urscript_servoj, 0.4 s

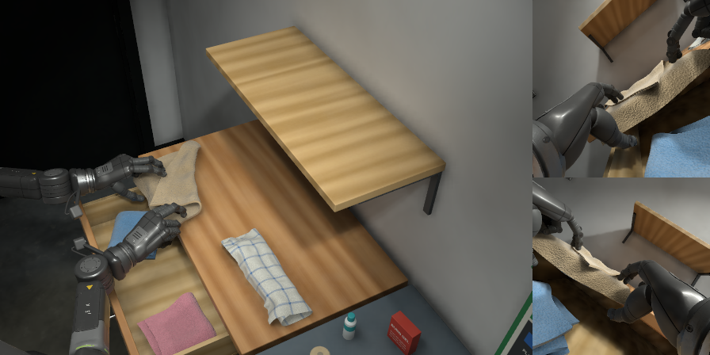R joints 54 30 -83 105 -44 -53 96, 559 5 774, 74 28 -62, 57 22 79, 60, tips 15 9 125, 24 84 126, 7 84 125, -10 41 66, -22 39 60. L joints 18 35 -35 114 -36 -39 70, 559 172 767, 74 -8 -67, -67 7 -74, 80, tips 15 1 124, 24 -94 125, 6 -94 125, -10 -40 66, -22 -39 59. Torso joints 189. Base. Camera 348 -911 1771, 32 66 -68, 89 -45 -1
servoj([0.9410, 0.5302, -1.4422, 1.8280, -0.7741, -0.9240, 1.6811]) # right
rq_move(95) # right
set_thumb([0.015, 0.009, 0.125]) # right
set_index([0.024, 0.084, 0.126]) # right
set_middle([0.007, 0.084, 0.125]) # right
set_ring([-0.010, 0.041, 0.066]) # right
set_little([-0.022, 0.039, 0.060]) # right
servoj([0.3201, 0.6179, -0.6158, 1.9879, -0.6297, -0.6760, 1.2137]) # left
rq_move(44) # left
set_thumb([0.015, 0.001, 0.124]) # left
set_index([0.024, -0.094, 0.125]) # left
set_middle([0.006, -0.094, 0.125]) # left
set_ring([-0.010, -0.040, 0.066]) # left
set_little([-0.022, -0.039, 0.059]) # left
set_torso([0.189])
set_base([0.000, 0.000, 0.0000])

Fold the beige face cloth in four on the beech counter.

servoj([0.9502, 0.5194, -1.4340, 1.8063, -0.7651, -0.9094, 1.6812]) # right
set_thumb([0.015, 0.009, 0.124]) # right
set_ring([-0.010, 0.041, 0.065]) # right
set_little([-0.021, 0.039, 0.060]) # right
servoj([0.3505, 0.6044, -0.6202, 1.9552, -0.6144, -0.6658, 1.2048]) # left
set_middle([0.006, -0.095, 0.125]) # left
set_ring([-0.010, -0.041, 0.066]) # left
set_little([-0.021, -0.039, 0.059]) # left
